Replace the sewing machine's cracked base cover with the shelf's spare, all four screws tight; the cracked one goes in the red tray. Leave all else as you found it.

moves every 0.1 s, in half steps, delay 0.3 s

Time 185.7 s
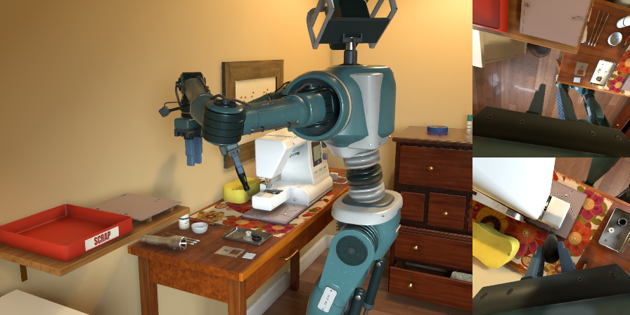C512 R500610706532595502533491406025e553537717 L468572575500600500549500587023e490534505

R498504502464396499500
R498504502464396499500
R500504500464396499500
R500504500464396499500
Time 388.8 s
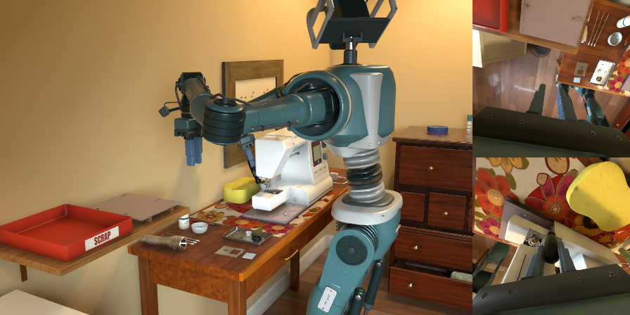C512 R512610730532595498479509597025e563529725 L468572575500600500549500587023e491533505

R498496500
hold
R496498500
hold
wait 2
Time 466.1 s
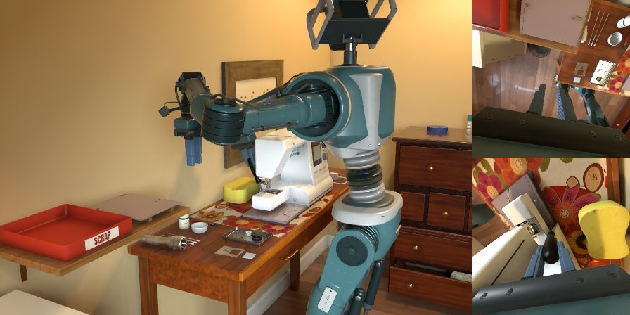C512 R512609730533595499438522575025e563529725 L468572575500600500549500587023e491533505

R502506502
hold
hold
R500504500
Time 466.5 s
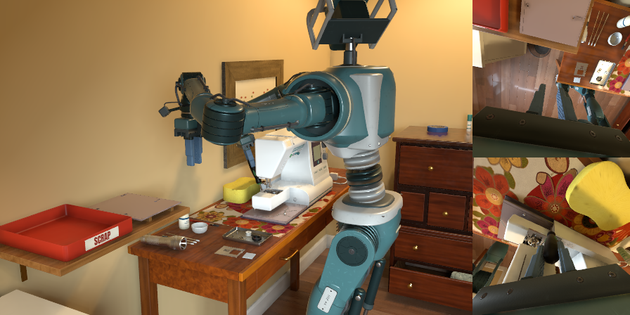C512 R512609730533595499479508597025e563529724 L468572575500600500549500587023e491533505

R500504500498492500500
R500504500484456501500e498500500
R500504500470416501500
R500504500464398501500
R500504500464396501500
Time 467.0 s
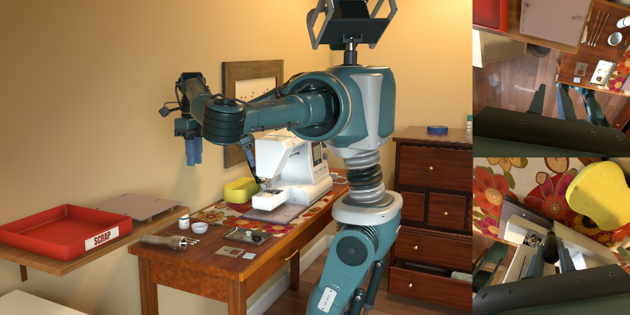C512 R512610730533594499473510596025e562529724 L468572575500600500549500587023e491533505

R502504500462396501500
R502504500462394501500
R502504500462394501500
R502504500462394501500
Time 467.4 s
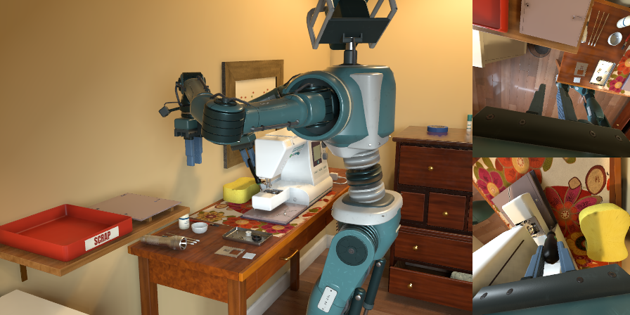C512 R512610730533594500417529548025e563530724 L468572575500600500549500587023e491533505

R502504500462394501500
R500504500462396501500
R500504500462396501500e502500502
R502504500462396501500
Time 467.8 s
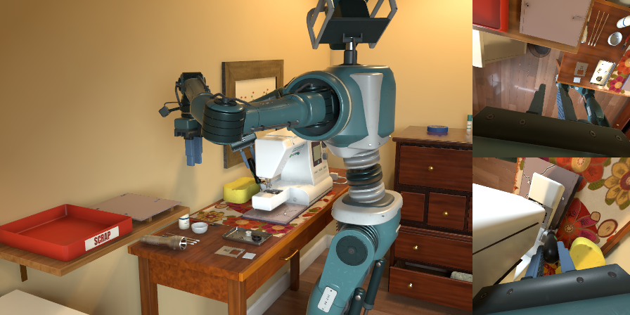C512 R512610730533594500411531467025e564532725 L468572575500600500549500587023e491533505

R502504500462394501500
R500504502462394501500
R500504502462396501500
R500504502462396501500
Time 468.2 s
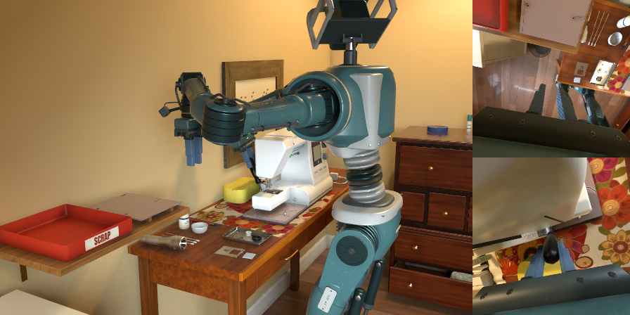C512 R512609730533594500462513408025e564532725 L468572575500600500549500587023e491533505

R500504500462396501500
R500504500462396501500
R500504500462396501500
R500504500462396501500
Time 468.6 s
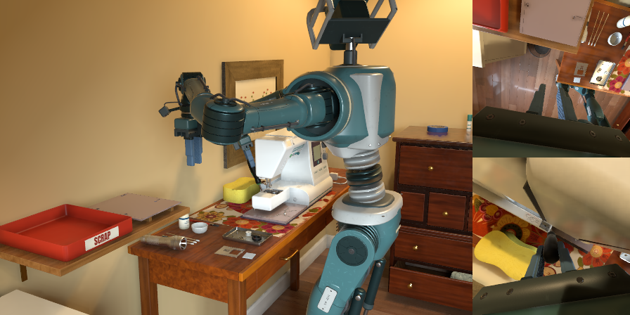C512 R512609730533594500538486409025e564534725 L468572575500600500549500587023e491533505

R500504502462396501500e506500501
R500504502462396501500
R500504500462396501500
R500504500462396501500
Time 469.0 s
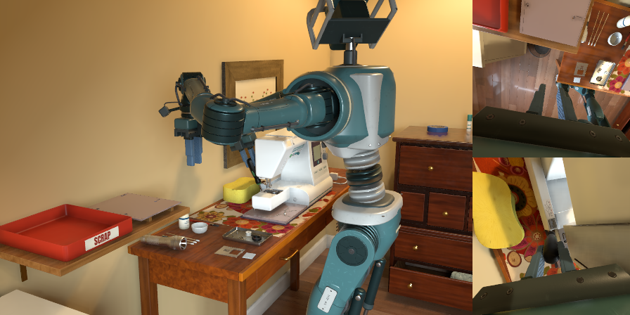C512 R512610730533594500589468468025e564535725 L468572575500600500549500587023e491533505

R500504500462396501500
R500504500462396501500
R500504500462396503500
R500502500466404503500
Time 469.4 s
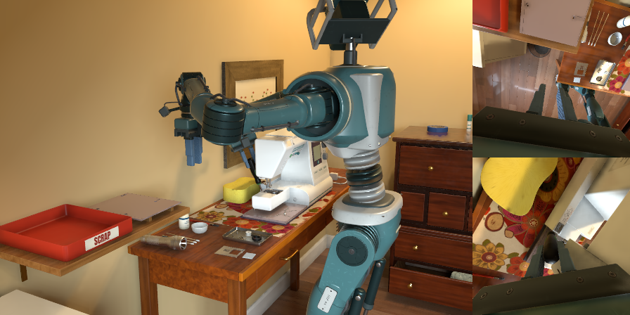C512 R511610730533594500582471549025e564536725 L468572575500600500549500587023e491533505

R500498500478440502500
R498494500494486501500e502488500
R498494500514540501500
R498496500530582499500
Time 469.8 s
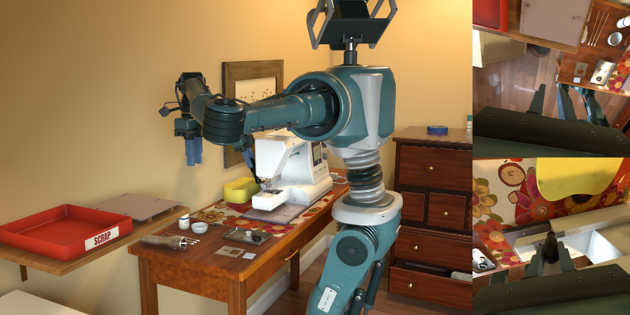C512 R512610730533594500528491596025e565537726 L468572575500600500549500587023e491533505

R502498500536600499500
R502498500536602499500
R500500500536604501500
R500500500538604501500
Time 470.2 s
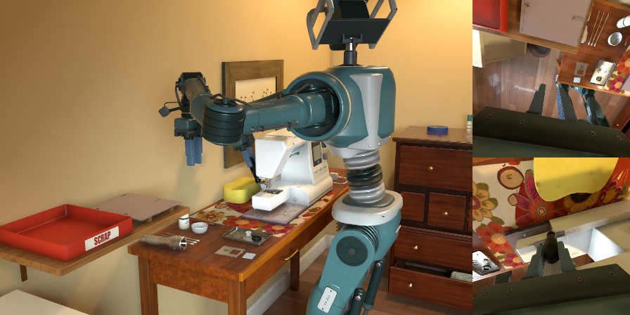C512 R511609730533595499553482583025e565535726 L468572575500600500549500587023e491533505

R502498500536604499500
R500498500536604499500
R500500500536604499500e498490498
R500500500536602501500
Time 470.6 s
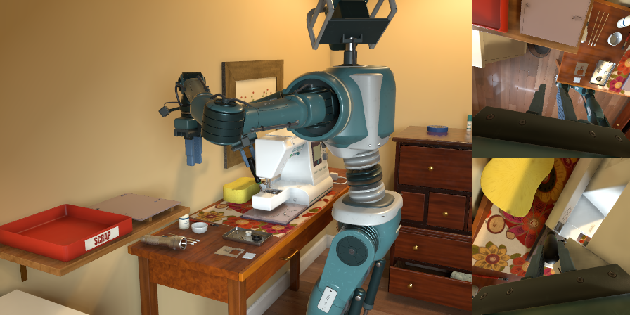C512 R512609730532595500594468505025e565535726 L468572575500600500549500587023e491533505

R500498500538602501500
R502500500538604499500
R500500500536604499500
R500500500536604501500
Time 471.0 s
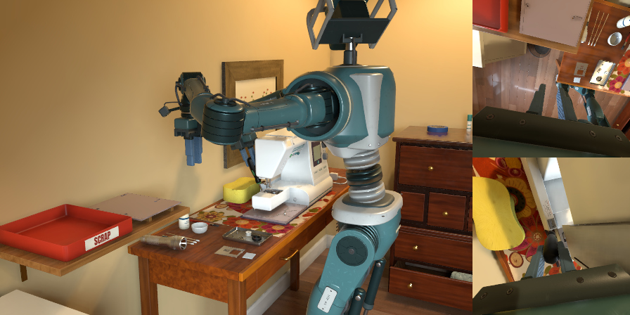C512 R512609730532595499567477430025e565533726 L468572575500600500549500587023e491533505

R500498498536604501500
R502498500536604499500
R500500500536604499500e496490498
R500500498538604499500 Le500506502
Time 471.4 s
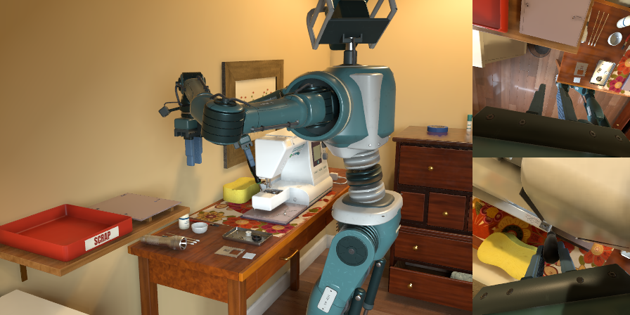C512 R512609730532595500496501400025e565533726 L468572575500600500549500587023e491533505

R500500500538604499500
R500500500536602499500
R498498500536602501500
R500500500538604499500e498490496
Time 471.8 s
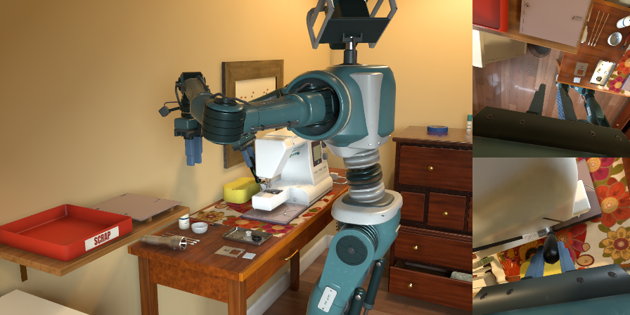C512 R512609730533595500428525435025e564531725 L468572575500600500549500587023e490534505

R500500500536604499500
R500500500536604499500
R500500500538604499500
R500500500538604499500
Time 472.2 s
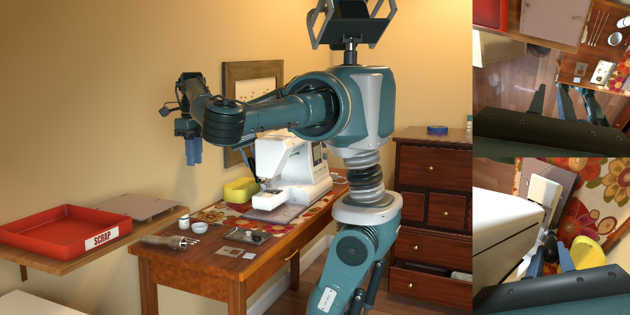C512 R512609730533595500406532512025e563530725 L468572575500600500549500587023e490534505

R500498500538602499500e493486495
R500500500534596499500
R502504502522560500500
R502508502
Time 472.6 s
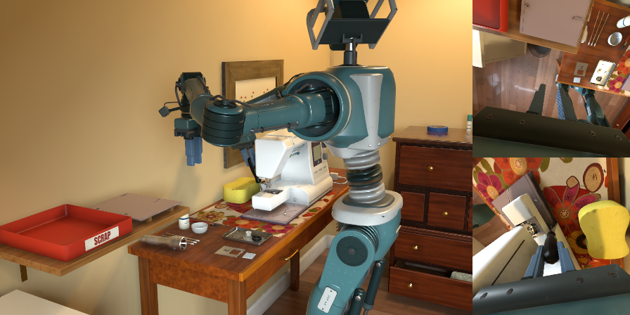C512 R512609730533594500438522575025e563529724 L468572575500600500549500587023e490534505

R502506502502504500500
hold
hold
R500504500
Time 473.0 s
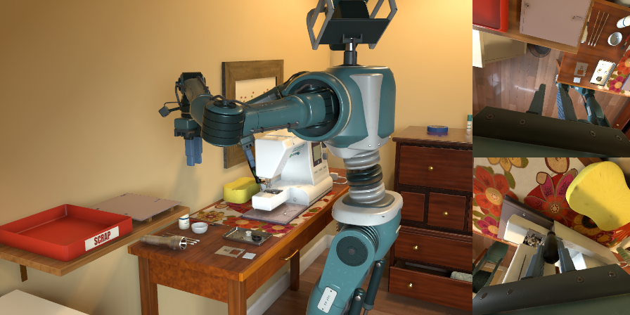C512 R512609730533595499478508597025e562528724 L468572575500600500549500587023e490534505

R500504500498492500500
R500504500484456499500
R500504500470416501500
R500504500464398501500
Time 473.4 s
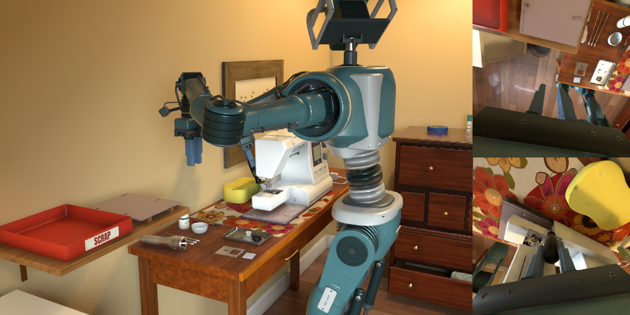C512 R512610730533594499479508597025e562528724 L468572575500600500549500587023e490534505

R502504500464396501500
R502504500464396501500
R502504500462394501500
R500504500462394501500
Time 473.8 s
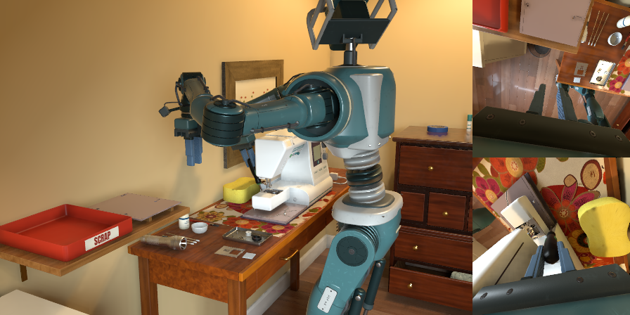C512 R512610730533594500422528557025e562530724 L468572575500600500549500587023e490534505

R500504500462396501500
R500504500462396501500e504504502
R502504500462396501500
R502504500462396501500
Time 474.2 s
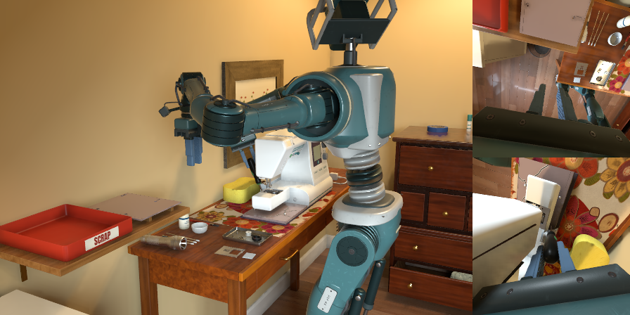C512 R512610729533594500406533487025e563531725 L468572575500600500549500587023e490534505

R502504500462396501500
R500504500462396501500
R500504502462396501500
R500504502462396501500
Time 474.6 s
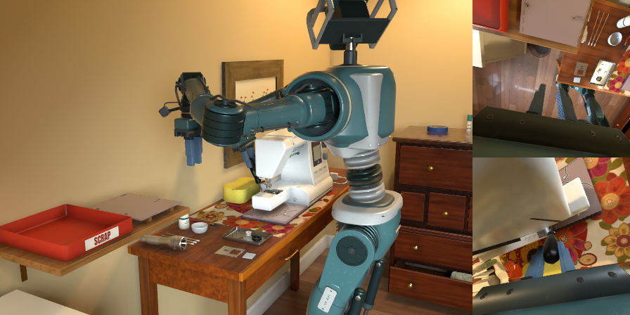C512 R512609730533594500454516413025e564533725 L468572575500600500549500587023e490534505

R500504500464396501500e504502502
R500504500464396501500
R500504502462396501500
R500504502462396501500
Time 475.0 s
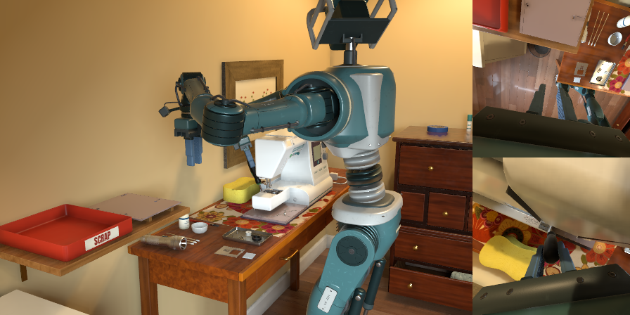C512 R512609730533594500530489405025e564534725 L468572575500600500549500587023e490534505

R500504502462396501500
R500504500464396501500
R500504500464396501500e504500502
R500504500462396501500
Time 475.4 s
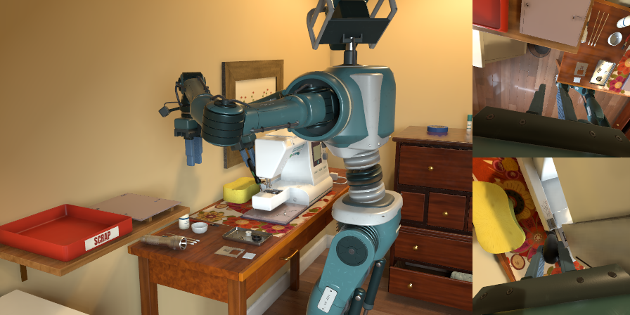C512 R512609730533594500586469459025e564535725 L468572575500600500549500587023e490534505

R500504502462396501500
R500504500462396501500
R500504500464398501500
R500504500464398501500
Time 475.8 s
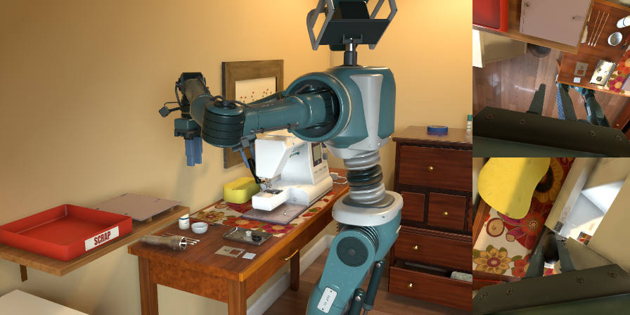C512 R512609730533594500587470540025e565536725 L468572575500600500549500587023e490534505

R500504500466404501500
R498500500478438500500e500492498
R498494500494484501500
R498494500514540501500
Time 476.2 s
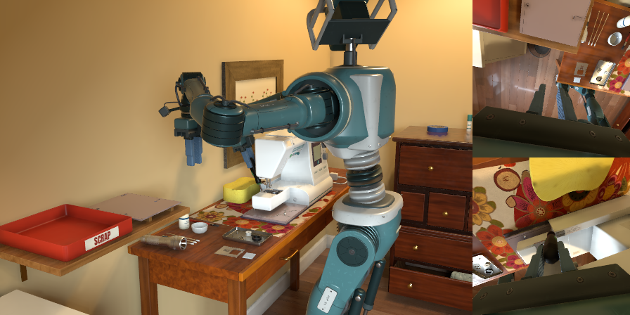C512 R512609730533594500533489594025e565537726 L468572575500600500549500587023e490534505

R500496500530582501500
R502498500536600501500
R502498500536604499500
R500500500536604499500
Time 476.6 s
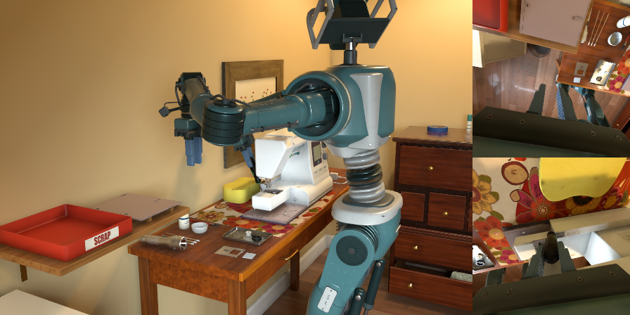C512 R511609730533595500553482583025e565535726 L468572575500600500549500587023e490534505

R500500500536604501500
R500500500536604501500
R502498500536604499500
R500498500536604499500e496490498
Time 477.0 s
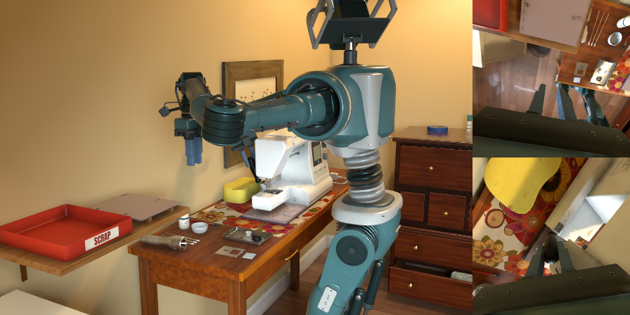C512 R511609730533594500591468525025e565535726 L468572575500600500549500587023e490534505

R500498500538602501500
R500498500538602501500
R502500500536604499500
R500500500536604499500
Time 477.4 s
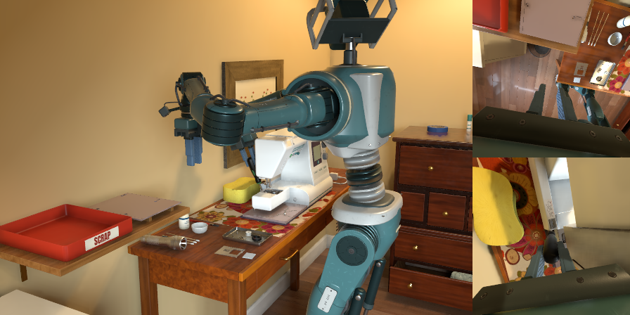C512 R512608730532595500574475437025e565533726 L468572575500600500549500587023e490534505

R500500498536604501500
R500500498536604501500
R502500500536604499500e496490498
R500500500538604499500
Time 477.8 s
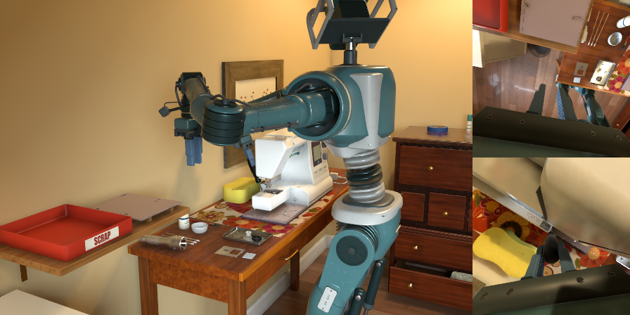C512 R512609730532595500506497400025e565533726 L468572575500600500549500587023e490534505

R498498500538604499500
R500500500536602499500
R500500500536602501500
R500500500536604501500
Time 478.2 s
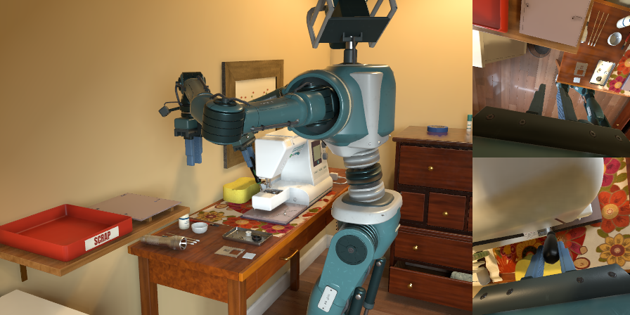C512 R512609730533594500434523428025e564531725 L468572575500600500549500587023e491533505

R500498500536604499500
R500500500536604499500e491488495
R500500500538604499500
R500498500538604499500
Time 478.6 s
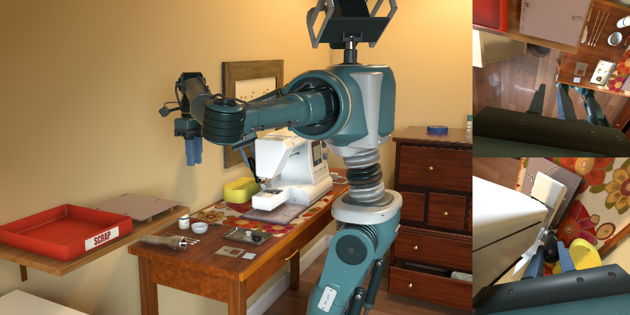C512 R512609730532595499405532502025e564531725 L468572575500600500549500587023e491533505

R500500500536604499500
R500500500536604499500
R500500500534596499500
R500504500522560500500
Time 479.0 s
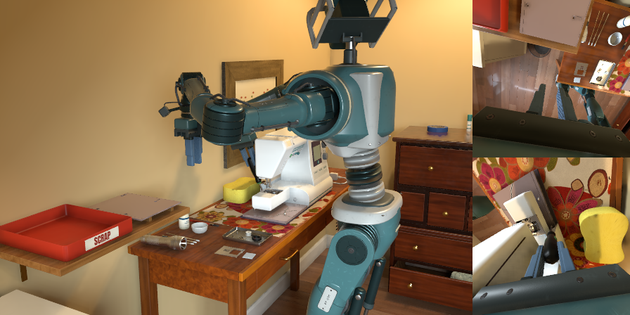C512 R512609730533595499438522575025e563528724 L468572575500600500549500587023e491533505

R502508500
hold
R502504500500500500500
hold
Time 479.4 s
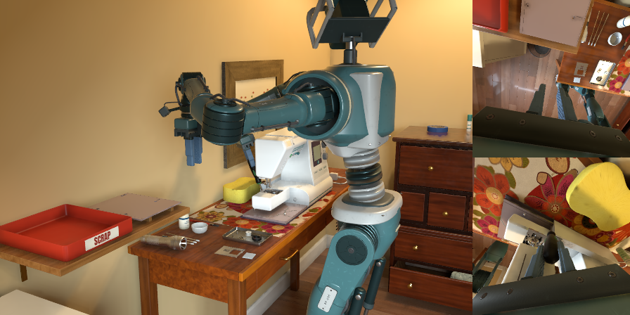C512 R512609730533595500479508597025e562528724 L468572575500600500549500587023e491533505

hold
R502504504
R502504504494492503500
R502504504482456504500
R502504502470418503500
R500504502464400503500
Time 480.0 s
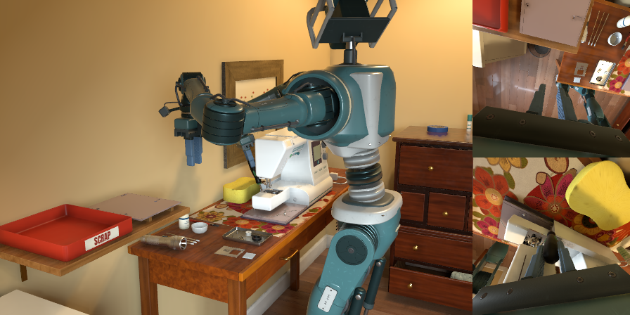C512 R512609730533595499479508597025e563528724 L468572575500600500549500587023e491533505

R500504502462396503500
R502504502462394503500
R502504502462394503500
R502504502462394503500
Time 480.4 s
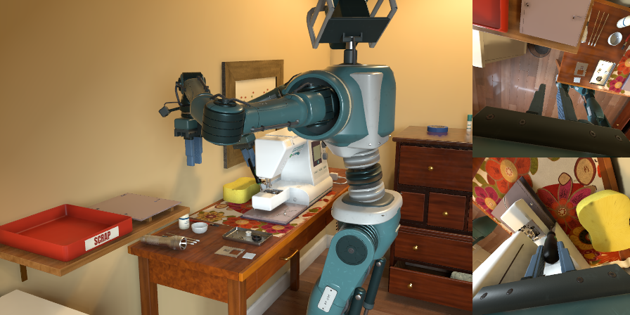C512 R512609730532595499435523572025e563529725 L468572575500600500549500587023e491533505

R500504502462394503500e504502502 Le498500500
R500504502464394503500
R500504502464394503500
R502504502462394503500
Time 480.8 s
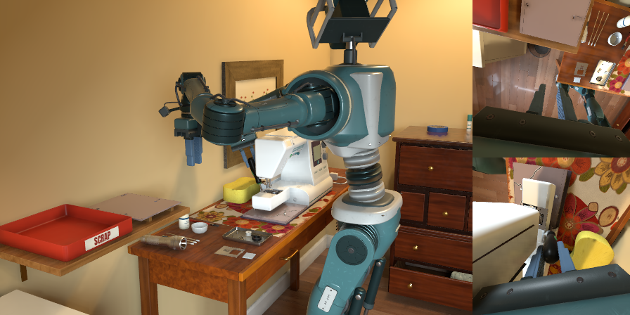C512 R512609730532595499406532488025e564531725 L468572575500600500549500587023e490533505

R502504502462394503500
R500504502462394503500
R500504502462396503500
R500504502462396503500
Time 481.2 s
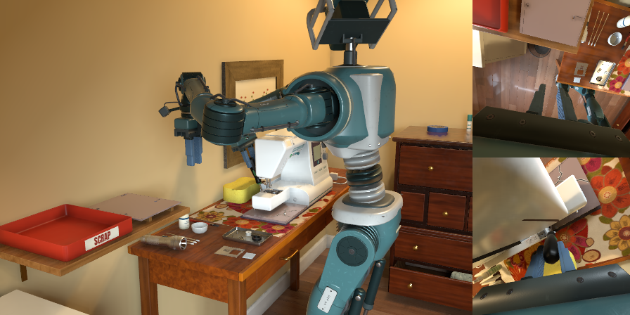C512 R512609730532595499445518418025e565532726 L468572575500600500549500587023e491533505

R500504502464394503500
R500504502462394503500e502504502
R500504502462394503500
R500504502464394503500
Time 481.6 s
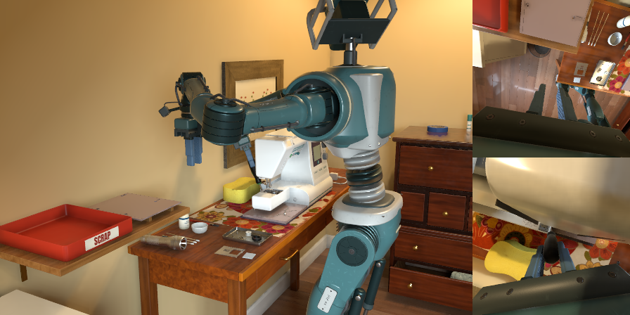C512 R512609730532595499519492402025e565534726 L468572575500600500549500587023e491533505

R500504500464396503500
R500504502462396503500
R500504502462394503500
R500504502462394503500e502500502
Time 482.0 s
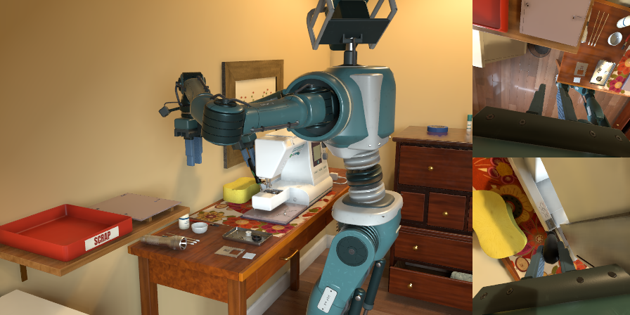C512 R512609730532595499582472450025e566535726 L468572575500600500549500587023e491533505

R498504500464396503500
R498504500464396503500
R500504502462394503500
R500504502462394503500
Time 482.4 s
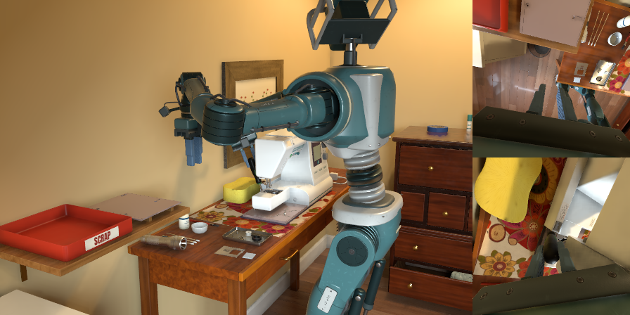C512 R512609730532595499591470530025e566535726 L468572575500600500549500587023e490534505

R500504500466402503500
R500500500478438502500
R500496502494484503500
R500496502514540501500
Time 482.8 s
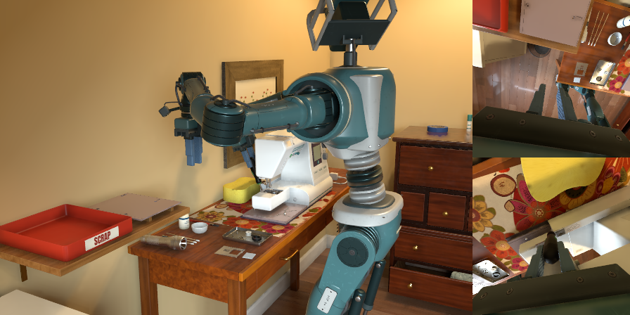C512 R512609730532595498541487590025e566536726 L468572575500600500549500587023e490534505

R500496502528582499500
R500498500534600497500e498492498
R500500500536604497500
R500500500536604499500
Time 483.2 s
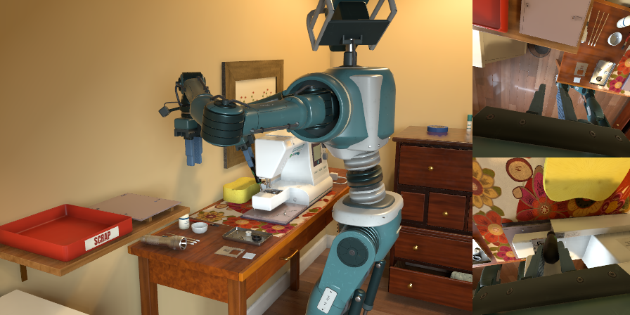C512 R512609730531595498545487588025e566536726 L468572575500600500549500587023e490534505

R500500500536604499500
R500498500536604499500
R502500500536604499500e498490500
R502500500536604499500
